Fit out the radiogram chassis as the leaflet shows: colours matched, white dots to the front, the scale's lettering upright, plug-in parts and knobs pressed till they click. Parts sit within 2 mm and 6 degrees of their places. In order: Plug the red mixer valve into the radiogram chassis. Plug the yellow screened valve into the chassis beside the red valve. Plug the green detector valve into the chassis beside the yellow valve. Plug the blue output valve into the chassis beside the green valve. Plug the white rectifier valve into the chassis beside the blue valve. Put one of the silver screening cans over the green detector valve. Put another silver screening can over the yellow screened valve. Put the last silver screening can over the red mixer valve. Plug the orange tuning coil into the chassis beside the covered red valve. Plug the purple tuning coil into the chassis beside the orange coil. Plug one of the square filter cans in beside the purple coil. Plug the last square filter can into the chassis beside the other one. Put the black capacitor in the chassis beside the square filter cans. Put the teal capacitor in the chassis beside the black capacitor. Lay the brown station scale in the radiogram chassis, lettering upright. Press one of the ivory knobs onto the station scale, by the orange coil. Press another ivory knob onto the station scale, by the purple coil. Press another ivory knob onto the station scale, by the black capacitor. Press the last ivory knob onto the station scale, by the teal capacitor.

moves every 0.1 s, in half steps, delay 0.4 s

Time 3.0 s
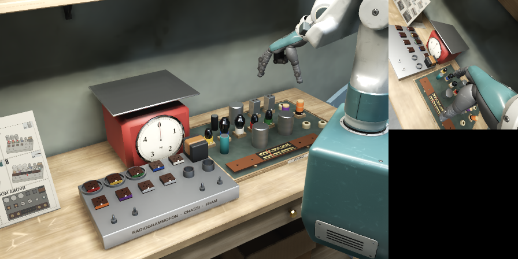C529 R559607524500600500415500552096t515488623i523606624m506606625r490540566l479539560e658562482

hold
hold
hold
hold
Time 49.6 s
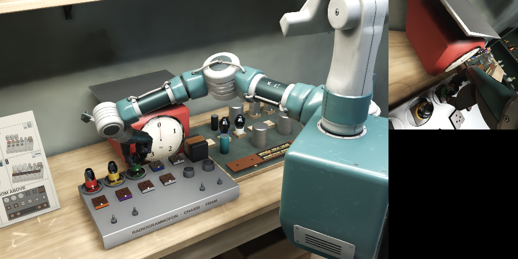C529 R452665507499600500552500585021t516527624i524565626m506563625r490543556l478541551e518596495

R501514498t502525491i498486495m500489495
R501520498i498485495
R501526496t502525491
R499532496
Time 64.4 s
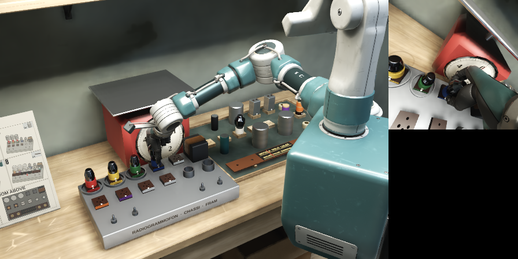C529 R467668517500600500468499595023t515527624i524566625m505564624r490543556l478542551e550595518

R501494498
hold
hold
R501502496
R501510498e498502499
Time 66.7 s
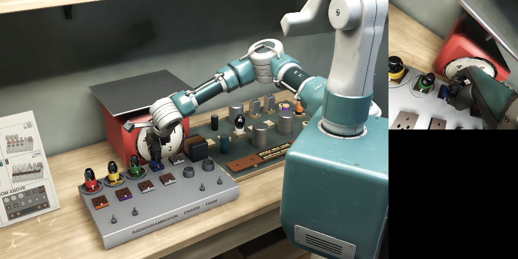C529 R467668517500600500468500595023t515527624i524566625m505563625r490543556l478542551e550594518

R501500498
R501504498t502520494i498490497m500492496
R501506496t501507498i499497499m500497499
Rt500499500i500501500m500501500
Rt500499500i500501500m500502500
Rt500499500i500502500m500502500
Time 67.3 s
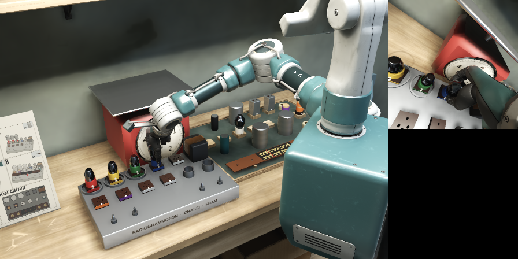C529 R467667517500600500468500595022t515527624i524565625m505563625r490543556l478542551e550594518

Rt500498500i500502500m500503500
Rt500495500i500506500m500507501r500499501l500499501
Rt500495500m501508501r500499502l501497503
Rt500497500i500503500m501505500r500498506l501498505
Rt501500500r500499504
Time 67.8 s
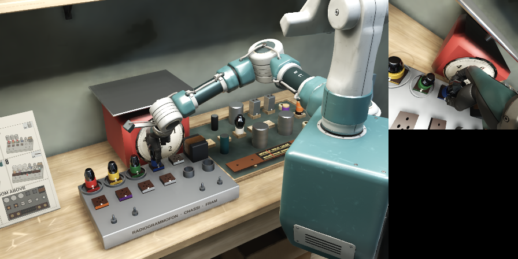C529 R466668517500600500468500595026t515525624i524568625m505565625r490543556l478542551e550594518

Rt500499500i500502500m500502500r500499507
R502498494t500498500m500503500r500499505l500500502
R502498492i500502500r500499503
Rt500495500i500505500m500505500r500500502l500500502
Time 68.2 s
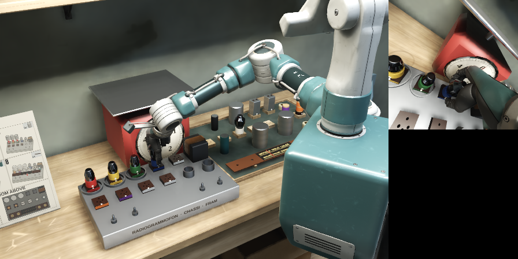C529 R467668517500600500468500595038t515520624i524573625m506573625r490542559l479539554e550594518

Rr500500501
Rl500500502
hold
hold
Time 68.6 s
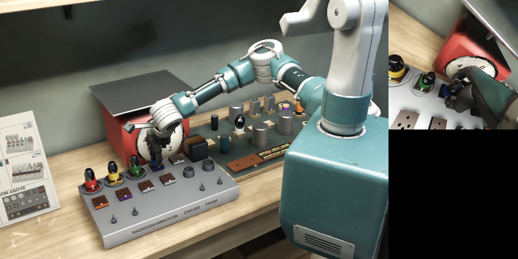C529 R467668516500600500468500595041t515519624i524575625m506575625r490540565l479539557e550594518

R501494496
R501470498
R501440498t500498500i500502500m500502500e510470501
R506410500e518454501
R518400501
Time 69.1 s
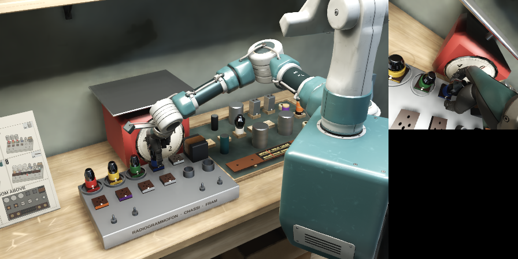C529 R467668516500600500468500595049t515515624i524579625m506579625r490540566l478539559e550594518

R549426512
R579464521
R598494535
R602504542
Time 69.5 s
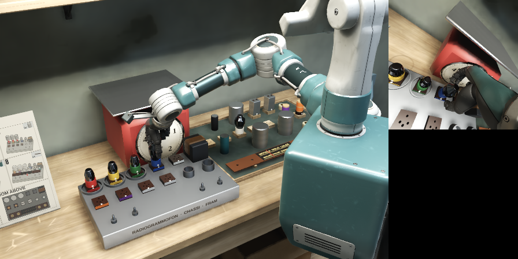C529 R467658516500600500468500595052t515514624i524581625m506580625r490540566l478539559e552589518

R601508546e609518513
R599510545e611518505
R597510547e615522498
R598510549
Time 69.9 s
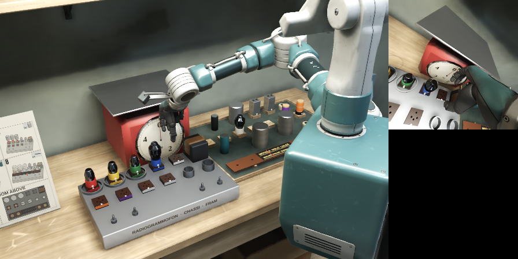C529 R481648521500600500468500595053t515513624i524581625m506581625r490540566l478539559e568586522

R598508551
R597508553
R594508556
R590510562
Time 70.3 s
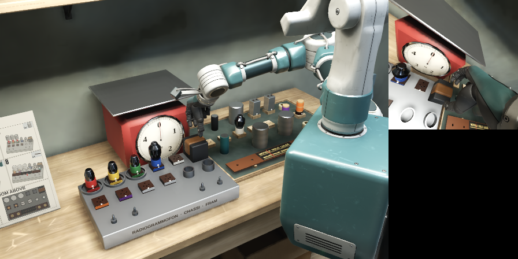C529 R501650531500600500468500595053t515513624i524581625m506581625r490540566l478539559e591590524

R584510570
R575510580
R557510591
R538510598
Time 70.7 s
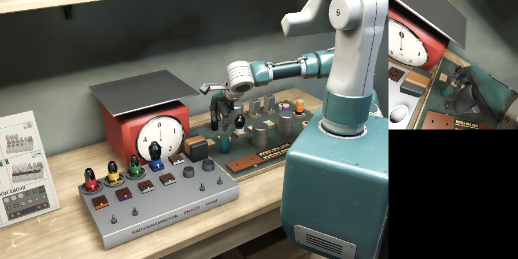C529 R521652542500600500468500595053t515513624i524581625m506581625r490540566l478539559e613598519

R520510604502500499500
R510510601
R505516576
R501520546
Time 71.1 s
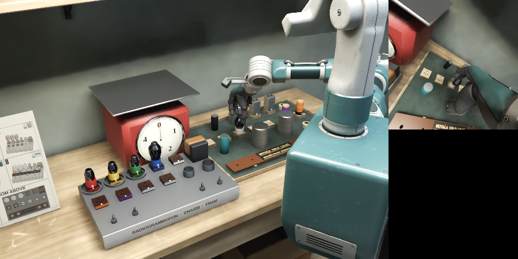C529 R536655559500600499468500595053t515513624i524581625m506581625r490540566l478539559e625603513

R501512519
hold
hold
R499498496
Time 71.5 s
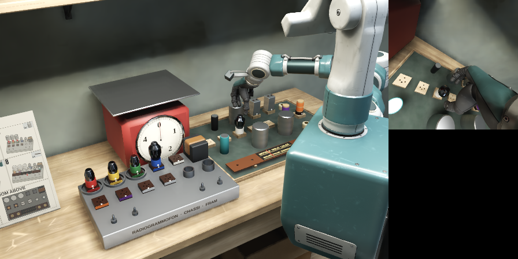C529 R539658579500600500468500595053t515513624i524581625m506581625r490540566l478539559e621602516

hold
hold
R499500496
hold
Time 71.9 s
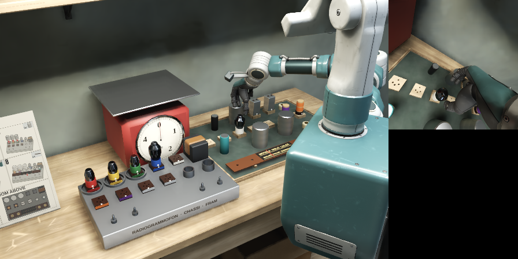C529 R539660582500600500468500595053t515513624i524581625m506581625r490540566l478539559e620601516

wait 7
R498524493
R496552491
R498568491
R502564494t500503500i500497500m500497500e485498508
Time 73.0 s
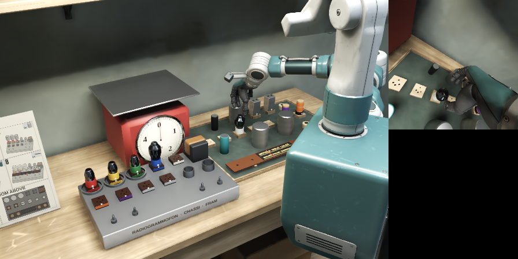C529 R539660582500600500468500595053t515513624i524581625m506581625r490540566l478539559e619601516

R503552497t500506500i500495500m500495500e486496506
R501538496i500495500m500495500
R501520496500500500500t500504500i500495500m500495500
Rt500504500i500495500m500495500
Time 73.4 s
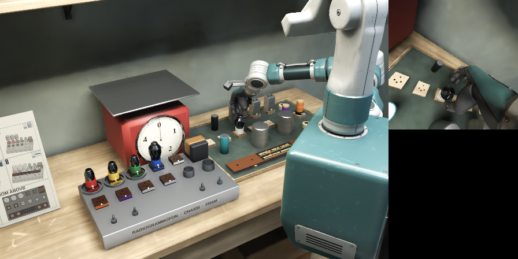C529 R538668581500600500468500595053t515513624i524581625m506581625r490540566l478539559e618602517

Rt500504500i500495500m500495500
Rt500504500i500495500m500495500
Rt500504500i500495500m500495500
Rt500505500i500495500m500495500
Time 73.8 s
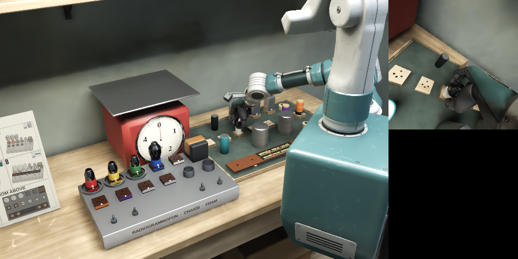C529 R538677581500600500468500595042t515519624i524576625m506575625r490540566l478539559e616601518

Rt500505500i500495500m500495500
Rt500505500i500495500m500495500
Rt500502500i500499500m500499500
Rt501508498i499497499m500497499r500500499l501500499
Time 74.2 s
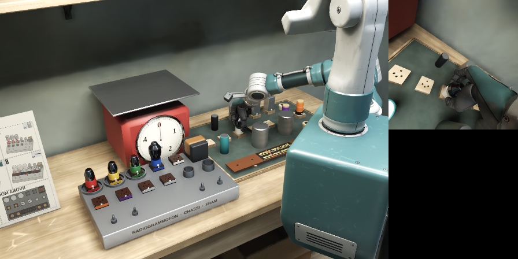C529 R539677581500600500468500595031t515523625i524569625m506569625r490540566l478539559e616601518

Rt501515496i499495498m500494497r500500497l501500497
Rt502518494i498492497m500492496
Rt501517495r500500497
Rt501517495i499490498m500491497r500500497l501501498
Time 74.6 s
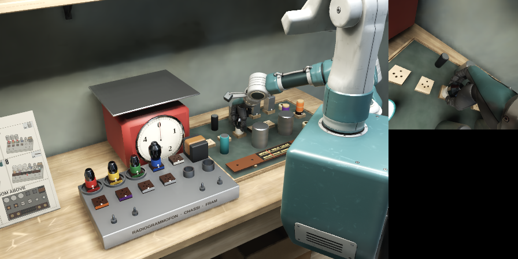C529 R539677581500600500468500595026t515525625i524566626m506566626r490540566l478539559e616601518

Rl501501498
Rr500500497l500501498
hold
R501496496i498491497r500500497l500500498
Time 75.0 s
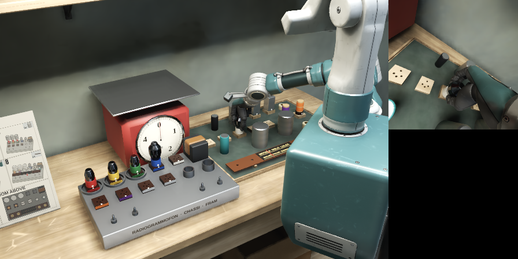C529 R539677581500600500468500595023t515528624i523566625m506566625r490540563l479539556e616601518

hold
Rr500501498l500501498
hold
hold
R501480496r499501499l500501499
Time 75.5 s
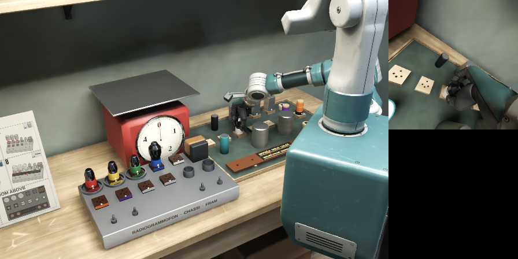C529 R539677581500600500468500595023t515527624i524565626m507566625r490540559l479540554e616601518

R502462494
R500440479
R500434458r500501499
R498442427
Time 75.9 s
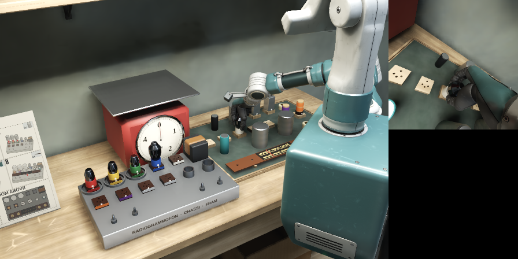C529 R539677581500600500468500595023t515527624i524565625m507566625r490541557l478541552e616601518

R495456403
R485462394
R471464398
R451464404
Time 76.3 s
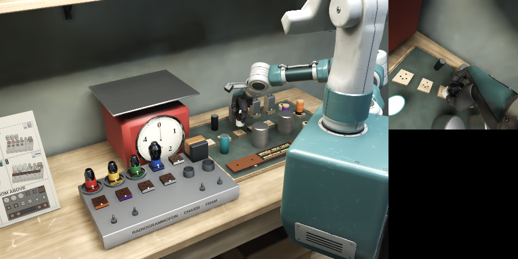C529 R539665576500600500468500595023t515527624i524565625m507566625r490542556l478542551e620601516

R435464415498502501500
R422466423
R416466432
R410468438
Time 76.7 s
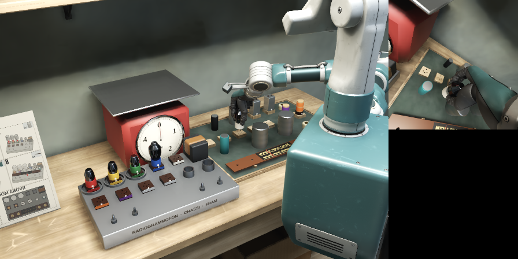C529 R535658555500600501468499595023t515527624i524565625m507566625r490542556l478542551e625602513

R406468444e399460527
R405468447e396452520
R404464449
R406466452
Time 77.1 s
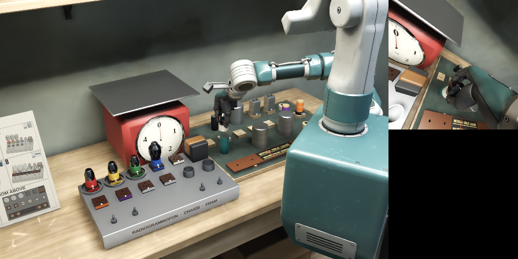C529 R519651541500600500469500595023t515527624i524565625m507566625r490542556l478542551e613599519

R406472456
R415502469
R430538482
R459574492e451520498
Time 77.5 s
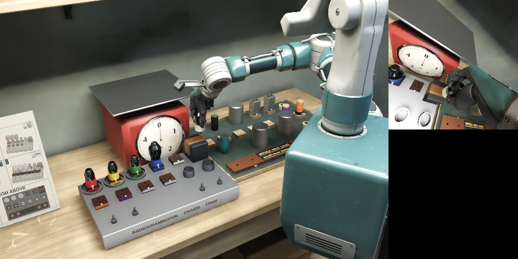C529 R499644530500600500469500595023t515527624i524565625m507566625r490542556l478542551e592591524

R485590496e471530500
R501584498e487528500
R503562497t502517495m499490496r500501500
R501530496
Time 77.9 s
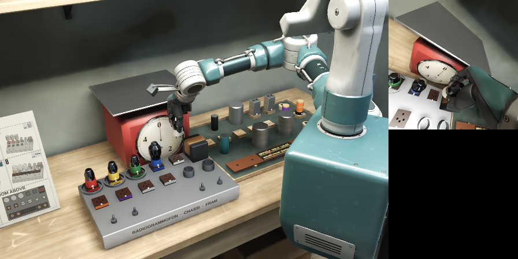C529 R483647525500600500469500595023t515527624i524565625m507566625r490542556l478542551e572588523

hold
hold
hold
hold
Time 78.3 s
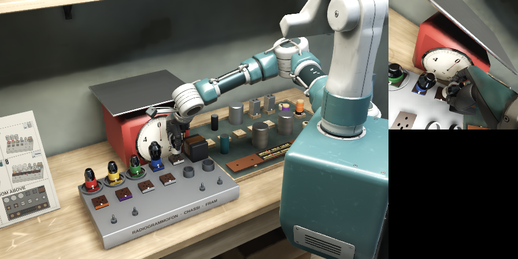C529 R482663525500600500469500595023t515527624i524565625m506565625r490543556l478542551e568593523

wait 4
R499506498
R497516497
R499520496
R501518496
R503514497
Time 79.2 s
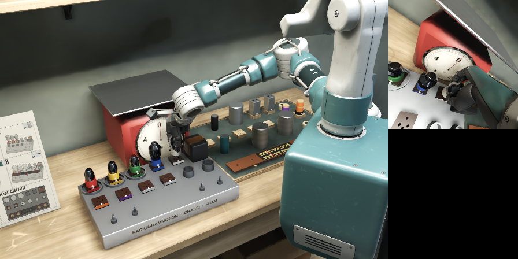C529 R482663525500600500469500595023t515527624i524565625m506565625r490543556l478542551e568594523

hold
hold
hold
R501514496t503524493i498489497m500489496
